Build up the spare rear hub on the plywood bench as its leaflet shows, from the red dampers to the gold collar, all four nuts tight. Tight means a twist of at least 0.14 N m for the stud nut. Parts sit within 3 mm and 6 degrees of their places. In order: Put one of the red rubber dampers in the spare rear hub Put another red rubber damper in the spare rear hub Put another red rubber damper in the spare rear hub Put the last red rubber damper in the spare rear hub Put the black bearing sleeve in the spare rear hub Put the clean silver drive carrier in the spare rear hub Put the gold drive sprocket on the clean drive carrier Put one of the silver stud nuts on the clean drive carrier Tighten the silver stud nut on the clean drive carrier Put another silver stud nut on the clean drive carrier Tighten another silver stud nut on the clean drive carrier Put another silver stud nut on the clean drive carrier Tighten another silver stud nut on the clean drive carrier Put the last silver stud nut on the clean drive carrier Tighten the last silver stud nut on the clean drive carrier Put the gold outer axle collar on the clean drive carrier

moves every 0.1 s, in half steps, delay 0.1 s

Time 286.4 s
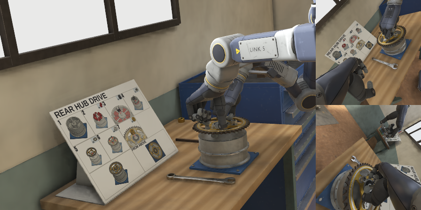C513 R542603576477596515447500415013t517527607i517567608m507543574r490541566l479539559e619599621 L524586514500600500553500415015t518474606i517432608m506457574r490460566l479461560e573526422

R562498473
R549498506
R505500535
R457502547
R442502529
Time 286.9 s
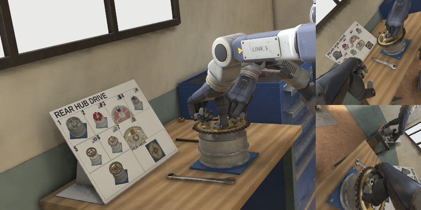C513 R550603576477596514447500415013t517527607i517567608m507543574r490541566l479539559e627603615 L525585513500600500553500415015t518474606i517432608m506457574r490460566l479461560e573526422

R456500498
R501498465
R548498453
R562498473
R549498506e547516467
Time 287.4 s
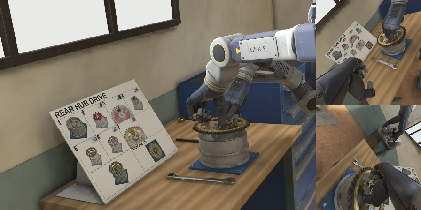C513 R548603572477596515447500415015t516525607i517567608m507543574r490541566l479539559e621601618 L525586514500600500553500415015t518474606i517432608m506457574r490460566l479461560e573526422

R504500537e515500505
R456502548e474482544
R442500527e454476550
R457500496e456480529
R501500465e484498499
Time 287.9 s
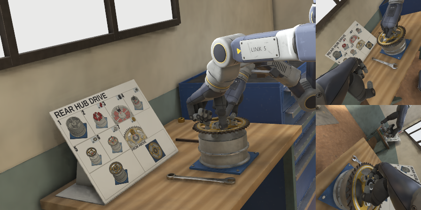C513 R543603578477596515447500415013t517527607i517567608m507543574r490541566l479539559e622600621 L525586514500600500553500415015t518474606i517432608m506457574r490460566l479461560e573526422

R548498453
R562496473
R549498506
R504500537
R459502547
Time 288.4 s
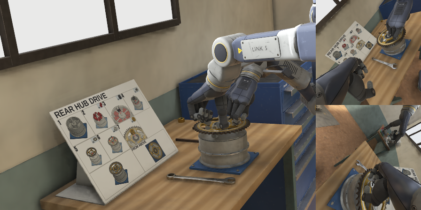C513 R552603574476596514447500415013t517527607i517566608m507543574r490541566l479539559e627603614 L525585513500600500553500415015t518474606i517432608m506457574r490460566l479461560e573526422

R442500527
R454500497
R499500466
R548498453
R562496473e547522461
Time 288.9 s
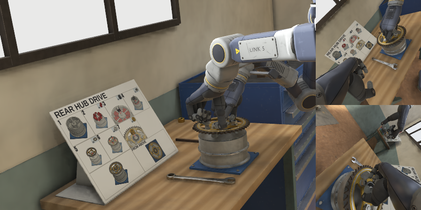C513 R544603574477596515446500416014t516526607i517567608m507543574r490541566l479539559e619599621 L524586514500600500553500415015t518474606i517432608m506457574r490460566l479461560e573526422

R551498507e549516468
R505500535e516502501
R459502547e473484542
R455500527e465482541
R487500494e484494509
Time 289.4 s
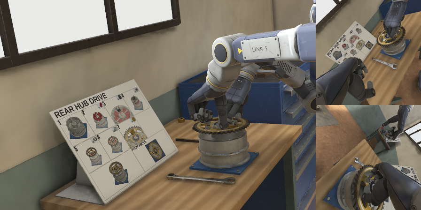C513 R546603578477596515447500415013t517527607i517568608m507543574r490541566l479539559e625601618 L525586513500600500553500415015t518474606i517432608m506457574r490460566l479461560e573526422

R513498475e501504492
R515498482e503504492
R508498494e501502498
Re499500502
hold
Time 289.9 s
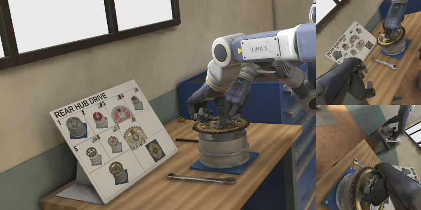C513 R547603575477596515447500415013t517527607i517567608m507543574r490541566l479539559e623601619 L525585514500600500553500415015t518474606i517432608m506457574r490460566l479461560e573526422

hold
R504500499
R520498492
R532498486
R530498498
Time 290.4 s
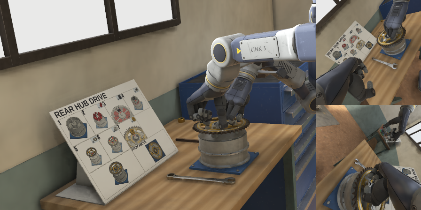C513 R549603574477596515447500415013t517527607i517567608m507543574r490541566l479539559e624601618 L525586514500600500553500415015t518474606i517432608m506457574r490460566l479461560e573526422

R516500516
R478502535
R446500541
R443498519
R468500481
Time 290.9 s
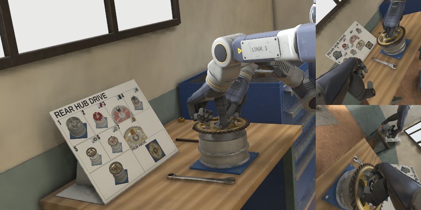C513 R545603579477596515447500416013t517527607i517567608m507543574r490541566l479539559e624601619 L525586513500600500553500415015t518474606i517432608m506457574r490460566l479461560e573526422

R519500458
R558498459
R560496486e549522462
R535498520t502502499e539512479
R485502544e499494521
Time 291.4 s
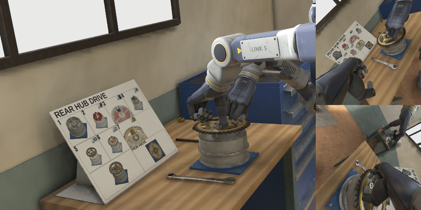C513 R551603573476596515447500415013t517527607i517567608m507543574r490541566l479539559e625602615 L525585514500600500553500415015t518474606i517432608m506457574r490460566l479461560e573526422

R447502543e464478551
R443500519
R470500483
R518498460
R559498457
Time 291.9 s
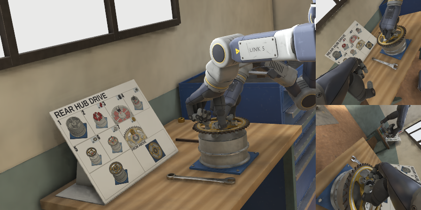C513 R542603576477596515447500415012t517528606i517567608m507543574r490541566l479539559e619599622 L524586514500600500553500415015t518474606i517432608m506457574r490460566l479461560e573526422

R560498485
R534498518
R485500544
R447502545
R443500519
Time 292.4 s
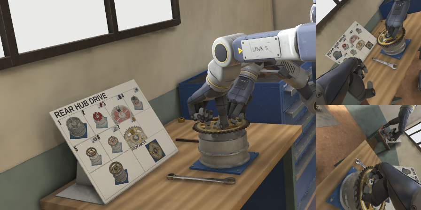C513 R549603577477596514447500415014t517527606i517568608m507543574r490541566l479539559e627602616 L525585513500600500553500415015t518474606i517432608m506457574r490460566l479461560e573526422

R470500481
R521498458e499504491
R559498457e535520465
R560498486e550522460
R533498520e541514474
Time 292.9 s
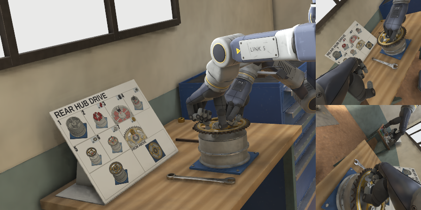C513 R550603572477596514447500415014t517526607i517567608m507543574r490541566l479539559e623601618 L525586514500600500553500415015t518474606i517432608m506457574r490460566l479461560e573526422

R485500544e501494517
R447502543e462478550
R443500519e451478545
R470500481e463488517
R521498458e498506487
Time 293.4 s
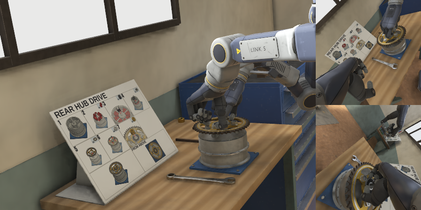C513 R542603578477596515447500415013t517527606i517567608m507543574r490541566l479539559e621599622 L524586514500600500553500415015t518474606i517432608m506457574r490460566l479461560e573526422

R559498457
R560498486
R533500520
R485502544
R447502543
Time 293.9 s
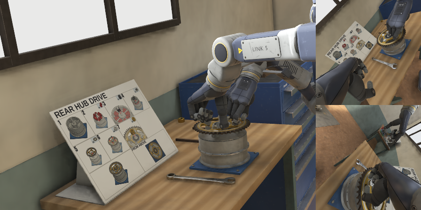C513 R551603575476596514447500415013t517527606i517566608m507543574r490541566l479539559e628603615 L525585513500600500553500415015t518474606i517432608m506457574r490460566l479461560e573526422

R443500519
R470500481
R521498458
R559498457
R560498486e548520464
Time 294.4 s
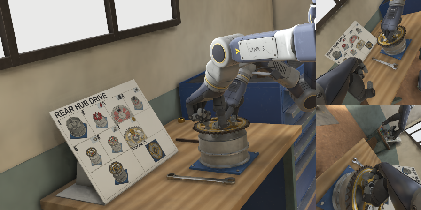C513 R546604574477596515446500416014t515526607i517567608m507543574r490541566l479539559e620600621 L524586514500600500553500415015t518474606i517432608m506457574r490460566l479461560e573526422

R533498520
R485500544
R447502543
R443500519
R470500481
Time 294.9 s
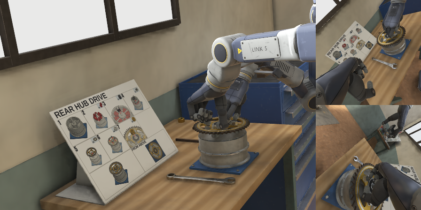C513 R545604579477596515447500415013t517527606i517567608m507543574r490541566l479539559e624600620 L525586514500600500553500415015t518474606i517432608m506457574r490460566l479461560e573526422

R521498458
R559498457
R560498486
R534498518
R486500542
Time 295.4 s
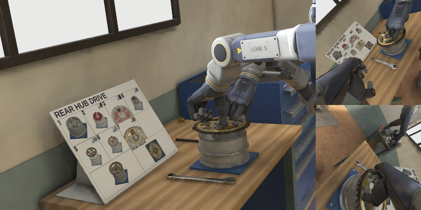C513 R551603573476596515447500415013t517527606i517567608m507543574r490541566l479539559e626602616 L525585514500600500553500415015t518474606i517432608m506457574r490460566l479461560e573526422

R447502545e462476555
R443500519e452474549
R470500481e464486519
R521498458e498506487
R555498455e531520464
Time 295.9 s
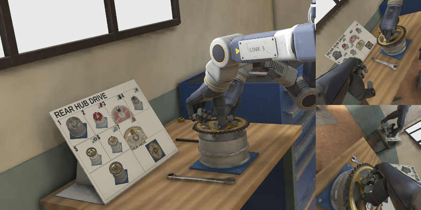C513 R543604576477596515447500415013t517527606i517567608m507543574r490541566l479539559e619598623 L524586514500600500553500415015t518474606i517432608m506457574r490460566l479461560e573526422

R537498485e527514477
R501498515e505500504
R488500523e495496513
Re498498506
hold
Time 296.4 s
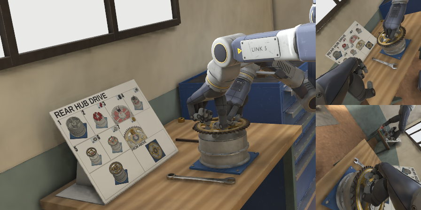C513 R547604575477596515447500415013t517527606i517566608m507543574r490541566l479539559e623600620 L525586514500600500553500415015t518474606i517432608m506457574r490460566l479461560e573526422

hold
hold
hold
R518500489
R533498484
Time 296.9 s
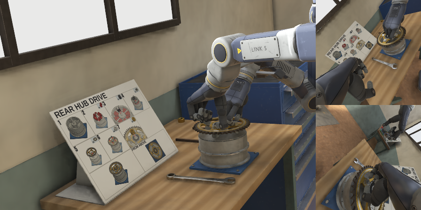C513 R547604575477596515446500416013t517527606i517566608m507543574r490541566l479539559e623600620 L525586514500600500553500415015t518474606i517432608m506457574r490460566l479461560e573526422

R533498496
R518498515
R480500533
R446500541
R444500517
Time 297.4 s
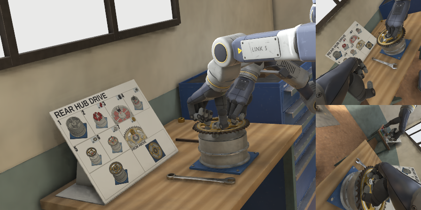C513 R549603577477596514447500415014t517527606i517568608m507543574r490541566l479539559e627602617 L525585513500600500553500415015t518474606i517432608m506457574r490460566l479461560e573526422

R468500481
R519498458
R559498457e535520465
R560498485
R534498518
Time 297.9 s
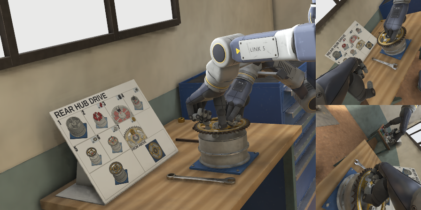C513 R550603572477596514447500415014t516526607i517567608m507543574r490541566l479539559e623601619 L525586514500600500553500415015t518474606i517432608m506457574r490460566l479461560e573526422

R486502542
R447502543
R445500517
R470500481
R521498458
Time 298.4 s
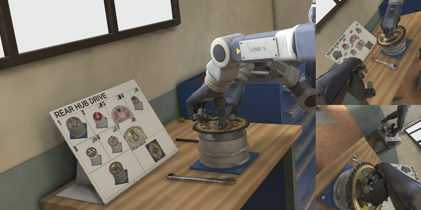C513 R543604578477596515447500415013t517527606i517567608m507543574r490541566l479539559e621599622 L524586514500600500553500415015t518474606i517432608m506457574r490460566l479461560e573526422

R559498457
R560498485
R534498518e539512479
R485500544e500492523
R447502545e464476551
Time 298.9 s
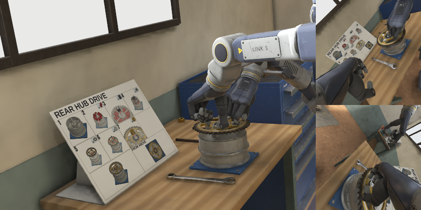C513 R552603575476596515447500415013t517527606i517566608m507543574r490541566l479539559e628602616 L525585513500600500553500415015t518474606i517432608m506457574r490460566l479461560e573526422

R443500519e452476543
R463502490e461486521
R517500462
R559498457
R560496485
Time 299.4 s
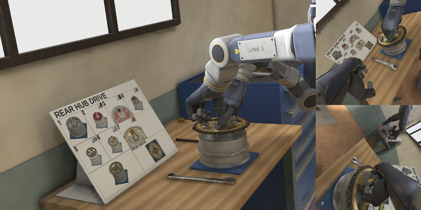C513 R546604574477596515446500416014t515526607i517566608m507543574r490541566l479539559e620599622 L524586514500600500553500415015t518474606i517432608m506457574r490460566l479461560e573526422

R534496518
R485500544
R447502545
R445500519
R470500481
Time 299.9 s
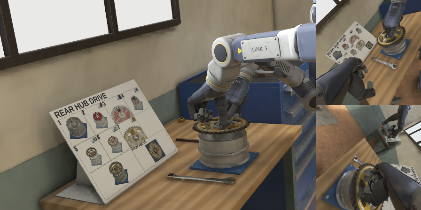C513 R545603579477596515447500415013t517527606i517567608m507543574r490541566l479539559e624600621 L525586514500600500553500415015t518474606i517432608m506457574r490460566l479461560e573526422

R519498458
R555498455e530520468
R539498486e527512482
R501498517e506498506
R487500525e498494512
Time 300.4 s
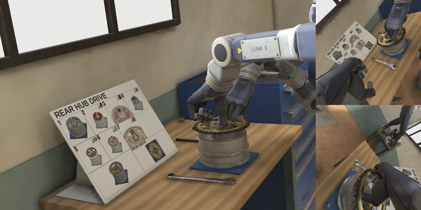C513 R549603573477596515447500415013t517527606i517566608m507543574r490541566l479539559e624601619 L525585514500600500553500415015t518474606i517432608m506457574r490460566l479461560e573526422

Re498498506
hold
hold
hold
hold
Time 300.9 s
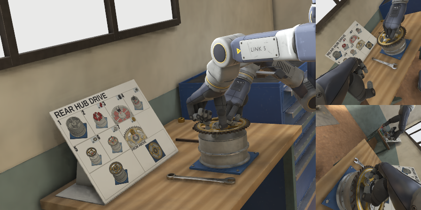C513 R547603575477596515447500415013t517527606i517566608m507543574r490541566l479539559e623600620 L525586514500600500553500415015t518474606i517432608m506457574r490460566l479461560e573526422

R503502499500508500500
R503502497500514500500
R503500497499510502500
hold
R502498501500502500500
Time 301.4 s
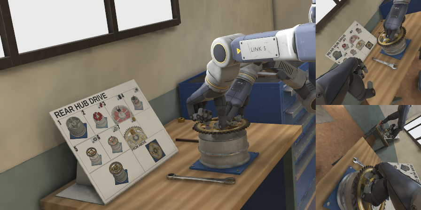C513 R547604574477596516441500419013t517527606i517566608m507543574r490541566l479539559e625601618 L525586514500600500553500415015t518474606i517432608m506457574r490460566l479461560e573526422

hold
hold
hold
hold
R504500501t500504500i501495500
hold
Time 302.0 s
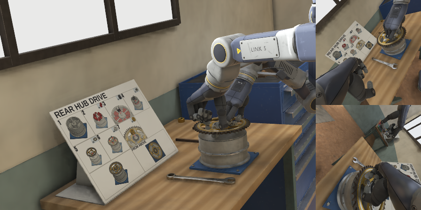C513 R547604574478596516440500420012t517527606i517566608m507543574r490541566l479539559e624601618 L525586514500600500553500415015t518474606i517432608m506457574r490460566l479461560e573526422

Rt500504500i501495500
Ri500495500
Rt500502500i500495500
Rt500499500i500499500
Rt501505497i502494496m500500499r500500499l500500499
R501502503t502512494i503488492m500500497r500500497l501500497
Rt502516491i503483489
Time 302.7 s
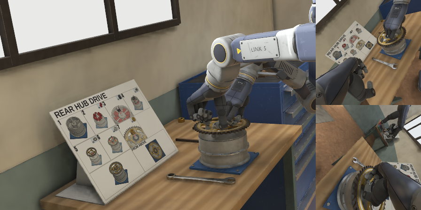C513 R547604574478596516440500420005t517532606i518560608m507543574r490540566l479539559e624601618 L525586514500600500553500415015t518474606i517432608m506457574r490460566l479461560e573526422

Rm500500497r500500497l501501497
Rt501518491i502481489m500500497r500500497l501500497
Rm500500497l500500498
Rm500500497r500500497l500500498
hold
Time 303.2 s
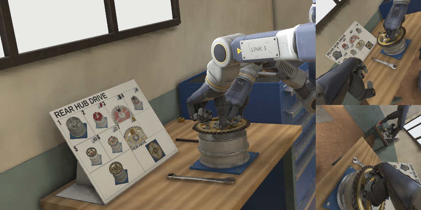C513 R547604574478596516440500420004t518533606i519560609m507543569r490540561l479539555e624601618 L525586514500600500553500415015t518474606i517432608m506457574r490460566l479461560e573526422

Rm500500497r500501497l500501498
R501504503500508500500
R501504503500524500500
R501504503500534500500i504481488m500501498r499501498l500501499
R501502504500538500500
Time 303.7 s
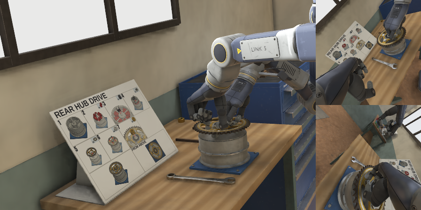C513 R548604574480596518432500427004t516533607i519560609m507543565r490541557l479540552e625602616 L525586514500600500553500415015t518474606i517432608m506457574r490460566l479461560e573526422

R501502504500540500500
R500502506500542500500
R501502504500532500500
R500502506500516500500
R502502507500506500500t507518489m500501499r500501499l500501499
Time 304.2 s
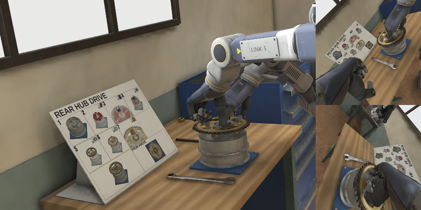C513 R548604574486596524413500451005t513532607i518560609m507544563r490542556l478541551e624603612 L525586514500600500553500415015t518474606i517432608m506457574r490460566l479461560e573526422

hold
hold
R501500503500500500500
Rt508519489
hold
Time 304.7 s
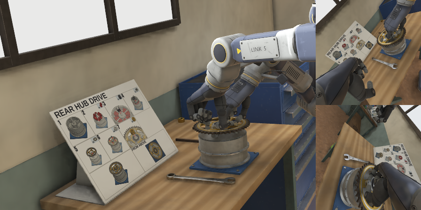C513 R548604574486596524413500450006t513532607i518560609m507545562r490543555l478542550e624603612 L525586514500600500553500415015t518474606i517432608m506457574r490460566l479461560e573526422

hold
R502500501500500500500
hold
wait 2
Rt507514493i503486492
R503502503500504500500t502504498i501496498
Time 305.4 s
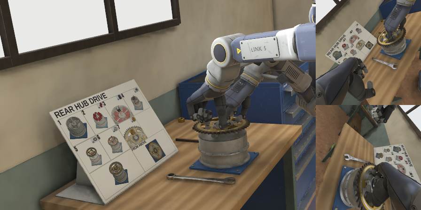C513 R548604574486596524414500450006t513532607i518560609m507545562r490543555l478542550e623603612 L525586514500600500553500415015t518474606i517432608m506457574r490460566l479461560e573526422

R502502505500506500500t499499500i499501500
R503504503t499497500i499503500
Rt500496500i499504500
Rt500495502i499505500m500500501r500500501
Rt502496500i499506499m500499505r500499502l500499501
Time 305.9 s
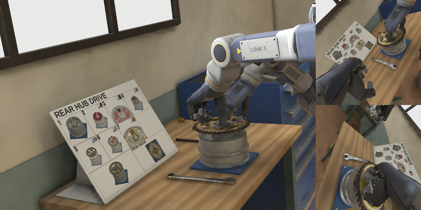C513 R548604575487596524412500452011t513529607i518563609m507545562r490543555l478542550e624603612 L525586514500600500553500415015t518474606i517432608m506457574r490460566l479461560e573526422

Rt503498499m500499506r500498506l501498505
Ri500502499m500500506r500499504l501498507
Rm500500506r500499506
Rt501500500m500499505r500499504l500500503
Rr500499504l500500502
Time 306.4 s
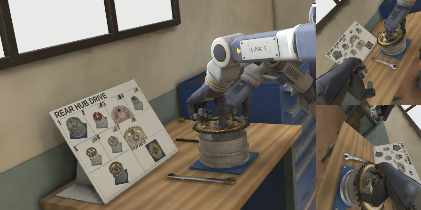C513 R548604575487596524412500452015t516526606i517568608m507544571r490540563l478540557e624603611 L525586514500600500553500415015t518474606i517432608m506457574r490460566l479461560e573526422

Rm500500502r500500502
Rr500500502
R501494503l501499501
R501482503
R500468506499502502500
R492454523498506499500
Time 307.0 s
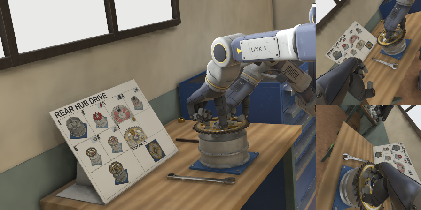C513 R548602575487596524412500452015t517526607i517568608m507544574r490540566l479539560e622603613 L525586514500600500553500415015t518474606i517432608m506457574r490460566l479461560e573526422

R479446544496512499500
R463458572492520497500
R448478596491526497500
R439500610489530496500
R436516613489534496500
